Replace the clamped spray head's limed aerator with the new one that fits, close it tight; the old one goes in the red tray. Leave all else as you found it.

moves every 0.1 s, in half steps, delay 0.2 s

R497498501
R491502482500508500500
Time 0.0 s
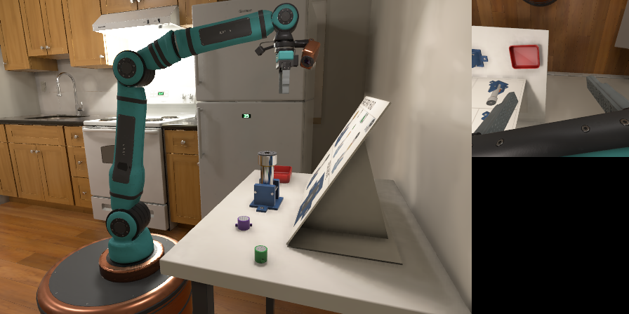C513 R540503504500600500505500600110

R482508455500520500500
R473514426500534500500
R467518407500542500500
R463520396500546500500
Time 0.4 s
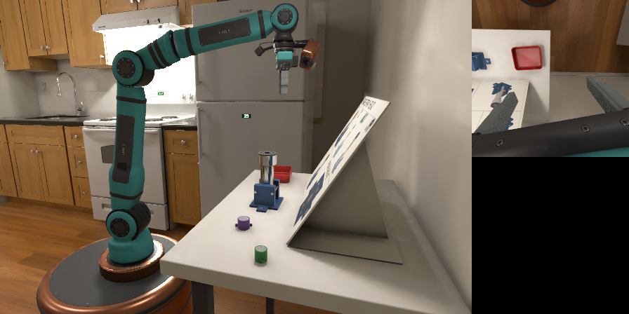C513 R539504500500600500511500599110

R462522393500546500500
R460522392498546499500
R460522392498548499500
R460522392498548499500
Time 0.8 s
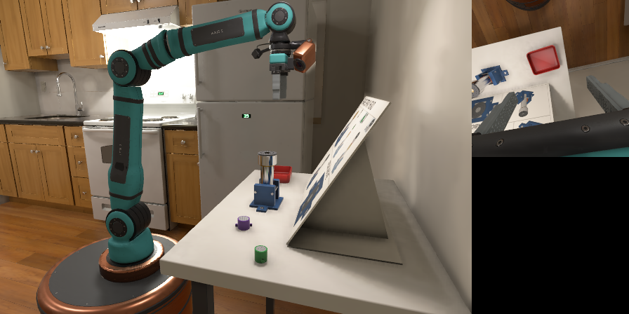C513 R533508482500600501538499593110

R460522392498548499500
R460522392499548502500
R460522392499548502500
R462522393497548501500
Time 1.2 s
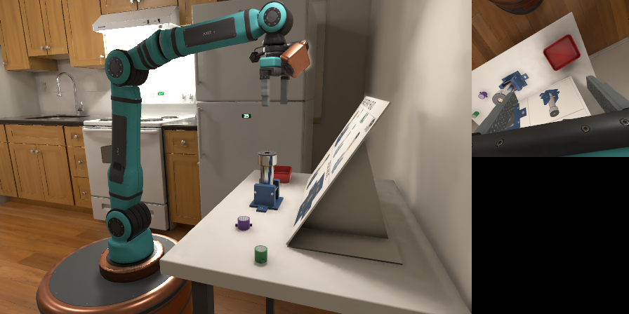C513 R527512465500600501561499579110

R462522393498548499500
R460520397498546499500
R463520401500544500500
R470516422499536502500
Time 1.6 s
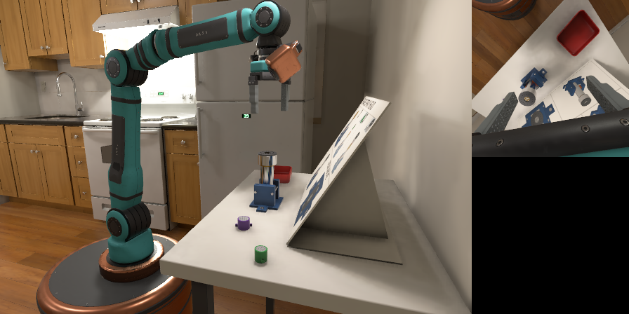C513 R522516450501600501577499563110

R481510452
R490504479497510501500
hold
hold
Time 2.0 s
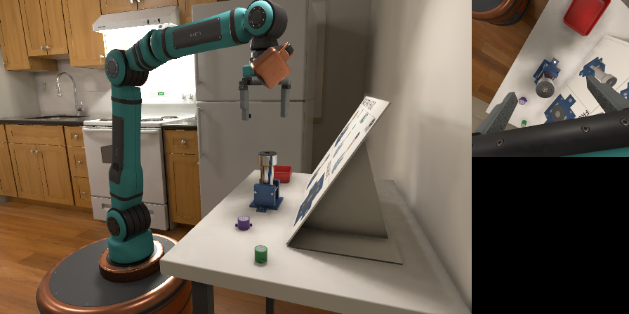C513 R518518438500600501588499548110

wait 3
R496496503
R496494504
hold
hold
R498496504
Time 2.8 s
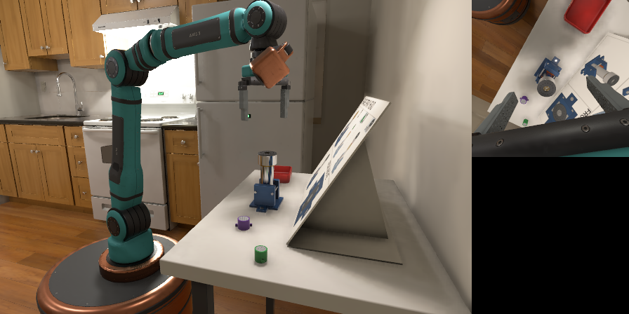C513 R518518437500600500588500548110

hold
hold
R498504490500514500491
R500514478500528500478
R501520467500540500500
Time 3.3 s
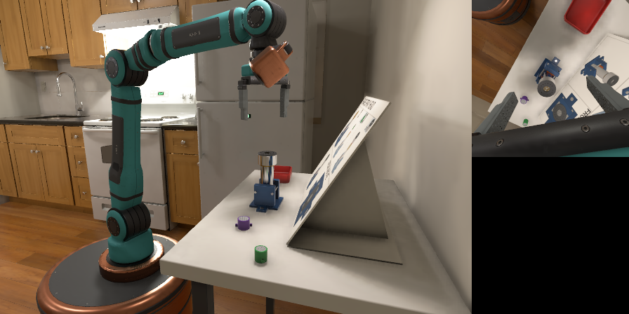C513 R518518438500600500588500547108

R500524464500546500488
R498526463500548500500
R499528466500550500494
R500532473500550500500
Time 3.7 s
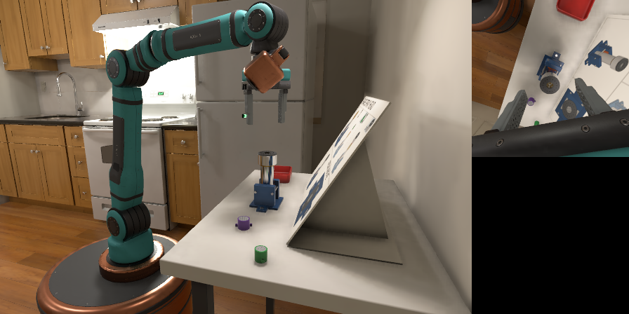C513 R518522432500600500597500525076

R499534479500548500497
R498536486500548500500
R498540490498548499500
R498542495498548499500
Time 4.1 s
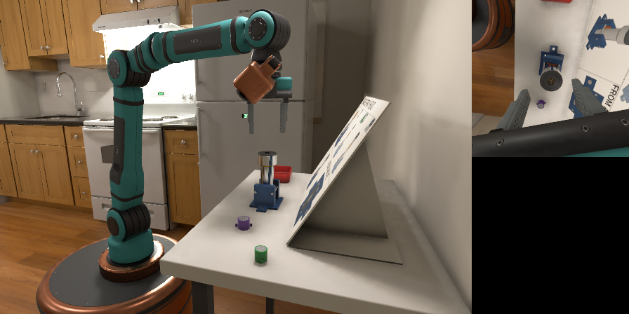C513 R518528428500600501600500498067

R499544497500546500500
R498546499500538500500
R497550501500526500500
R497550501
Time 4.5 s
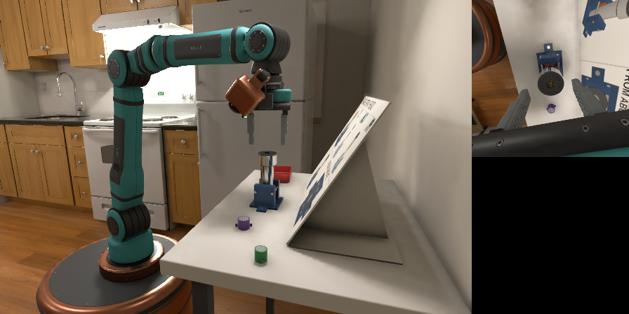C513 R518535427500600501596500473067

R496546503
R499532502
R499518502
hold
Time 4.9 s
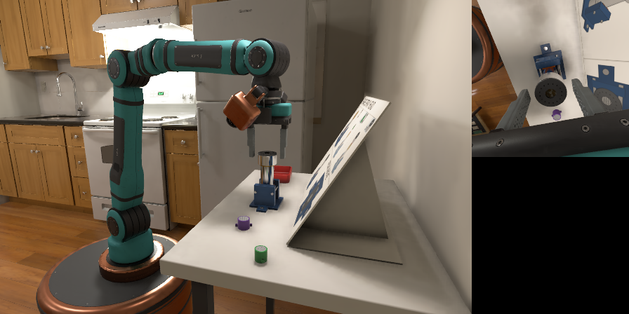C513 R518543427500600500595500467067

R499500502500500500460
R496498503500500500460
R496498503500500500460
R497496501500500500460
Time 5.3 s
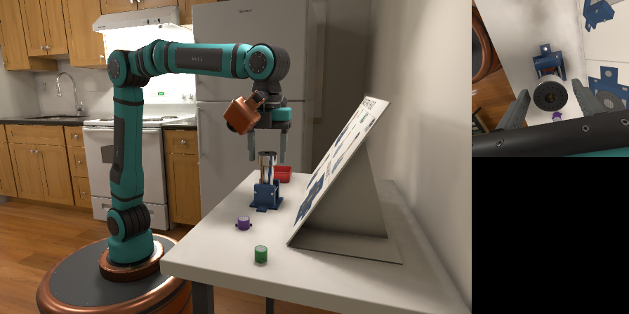C513 R518544427500600500595500467046

R496496503500500500490
R496496503500500500490
R496496503500500500490
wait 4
R496496503500454500500
R496496503500408500500
R496496503500370500500
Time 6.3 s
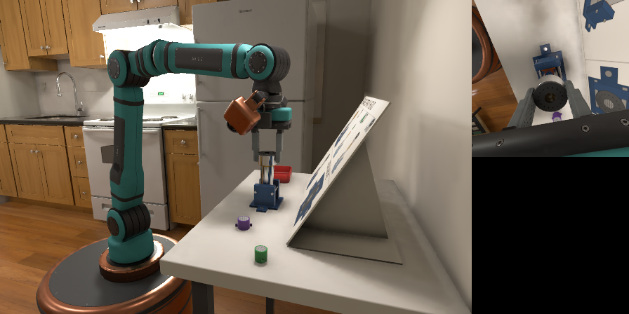C513 R518544427500600500595500468045

R497496501498356499500
R497494501498350499500
R499494502498348499500
R499494502498346499500
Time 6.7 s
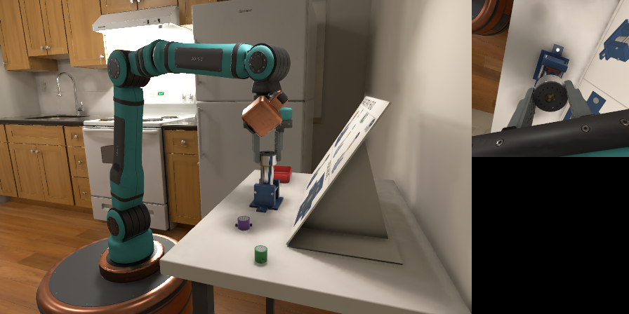C513 R518544427500600500590500543045

R499494502498346499500
R499494502498348499500
R499494502498348499500
R499492502501348498500
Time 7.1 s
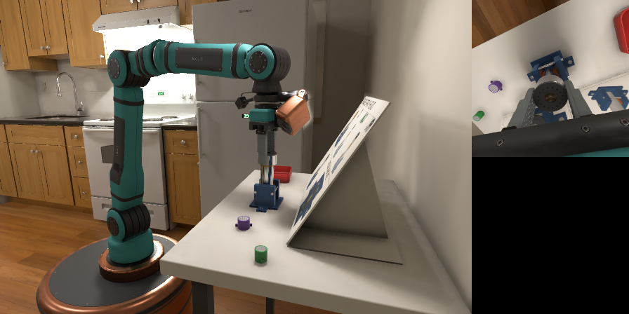C513 R518544426500600500529500596045

R499492502501346498500
R498492504501346498500
R498492504501346498500
R498492504501348498500
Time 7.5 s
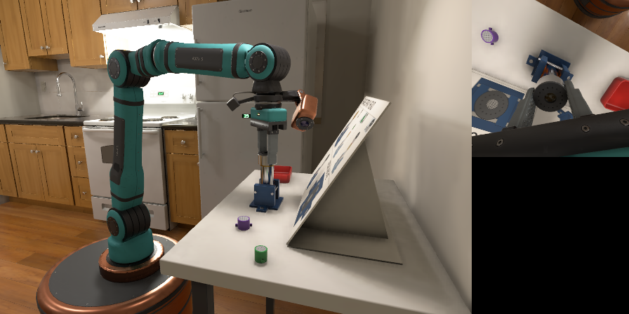C513 R518544426500600500448500586045

R498492504501348498500
R498490504501348498500
R498490504501348498500
R498490504500348500500
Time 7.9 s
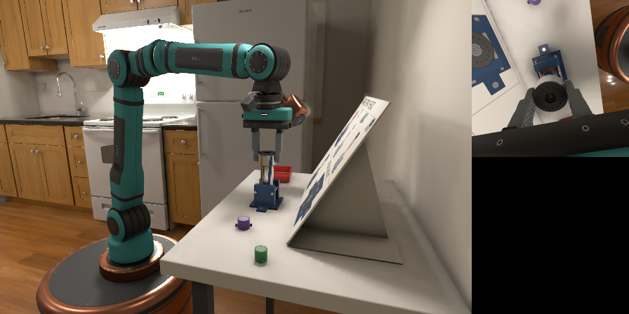C513 R518544426500600500402500519045

R498490504500354500500
R498490504500392500500
hold
hold
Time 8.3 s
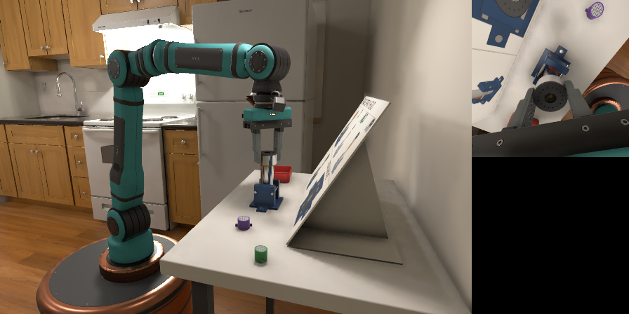C513 R518544426500600500413500451045

hold
hold
hold
R496490503500500500510
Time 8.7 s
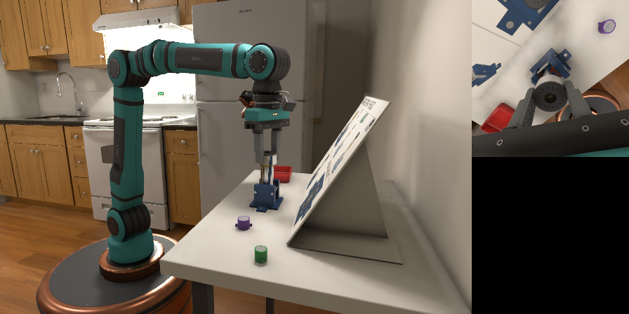C513 R518544426500600500423500436045

R496490503500500500509
hold
hold
R499500502500508500500
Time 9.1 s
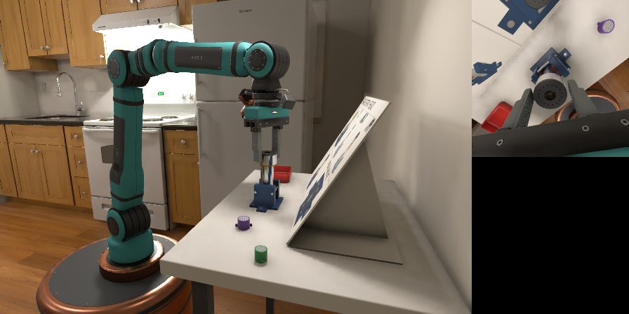C513 R518543427500600500423500436054

R499498502500546500500
R498498504500590500500
R499498502500624500500
R499498502501642498500
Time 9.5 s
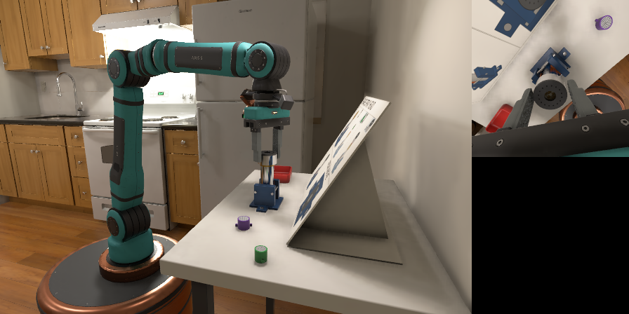C513 R518543426500600500416500445054

R497498501501648498500
R496498503501650498500
R496498503500650500500
R498498504500650500500
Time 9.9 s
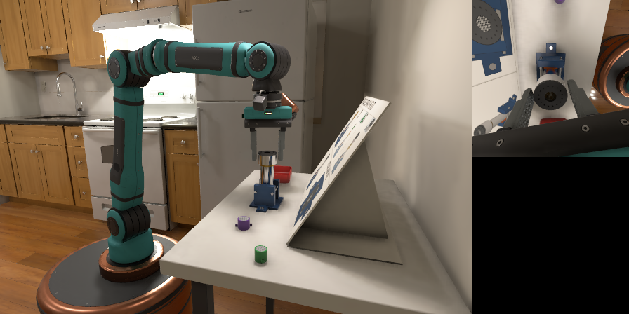C513 R518543426500600500404500528054

R499498502500650500500
R499498502500650500500
R499496502500650500500
R498496504500650500500
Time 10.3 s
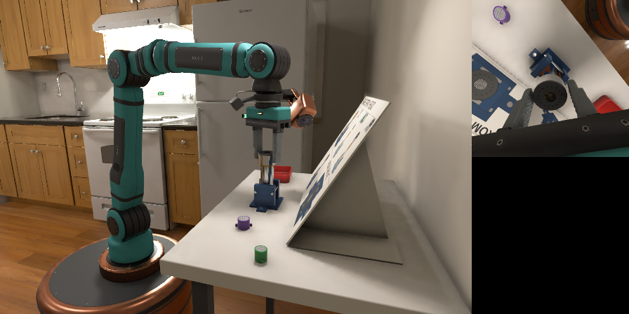C513 R518543426500600501455499589054

R498498504498652499500
R496498503498652499500
R497498501500650500500
R497498501500650500500
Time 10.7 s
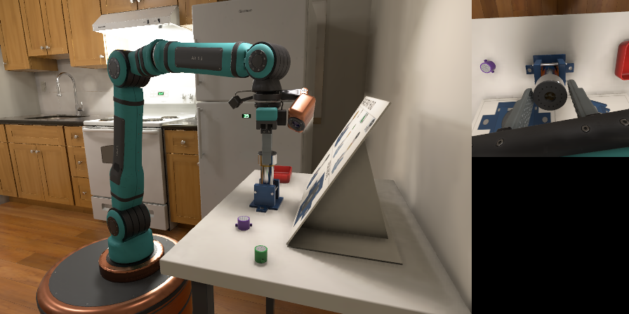C513 R518543427500600500535500594054

R499498502500650500500
R499498502499650502500
R498496504499650502500
R499498502500650500500
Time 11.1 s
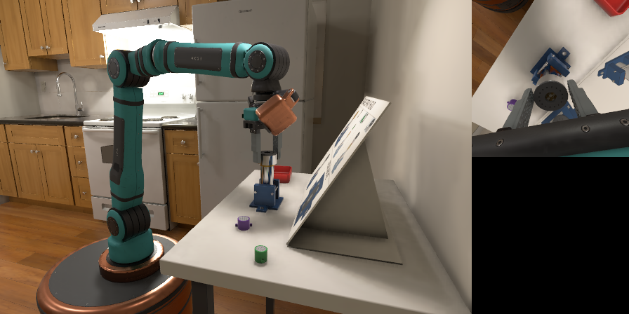C513 R518543426501600500588499548054

R499498502500650500500
R499498502500652500500
R499498502502652501500
R498498504502650501500
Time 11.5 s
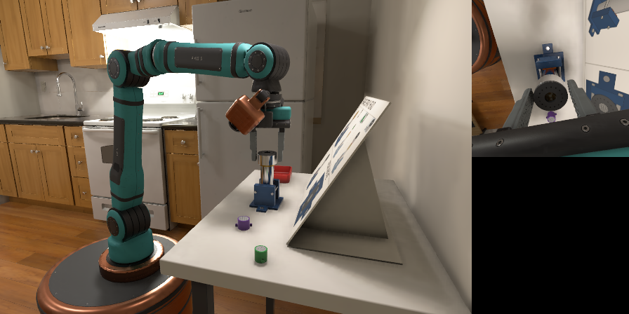C513 R518543426500600500591500458054

R497498501500650500500
R497498501500650500500
R497498501500650500500
R499498502500644500500
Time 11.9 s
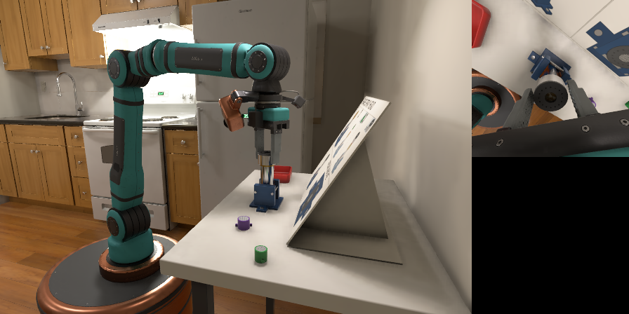C513 R518544426500600500531500405054

R498498504500606500500
R498496504
hold
R497496501501508498460
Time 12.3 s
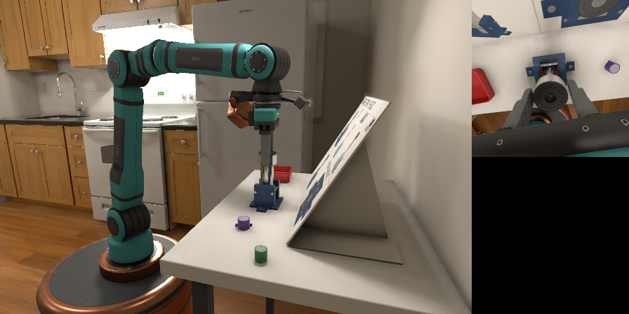C513 R518544427500600500469500405054

R497498501500502500460
R497498501500500500460
hold
hold
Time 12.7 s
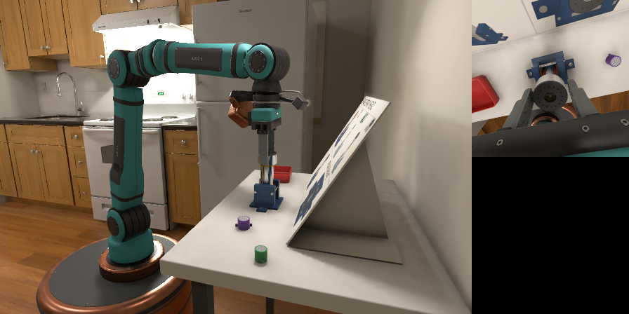C513 R518544426500600500465500406054

R499496502500500500460
R499496502500492500490
R499496502500454500490
R499496502500410500490
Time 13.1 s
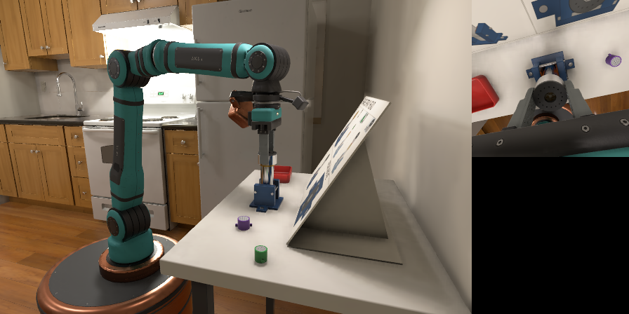C513 R518544426500600500466500406045

R499496502500376500500
R499496502500360500500
R499494502500354500500
R498494504500350500500
